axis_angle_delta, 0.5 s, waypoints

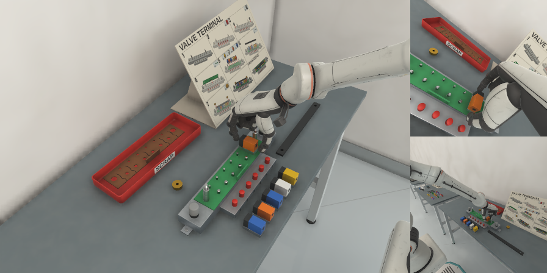R 621 -130 892, 0 0 -100, 100 -7 0, 41, tips 21 25 176, 22 111 178, 9 63 94, -14 57 83, -32 58 74. Base. Camera 306 631 1695, 38 -61 -69, -86 -51 -1

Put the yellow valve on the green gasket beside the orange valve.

position: -0.5 0.1 2.2; gripper: 4.3; thumb: 0.0 -0.3 0.0; index: -0.1 0.1 0.0; middle: 0.0 -0.1 1.0; ring: 0.0 0.0 0.8; little: 0.2 -0.4 0.8
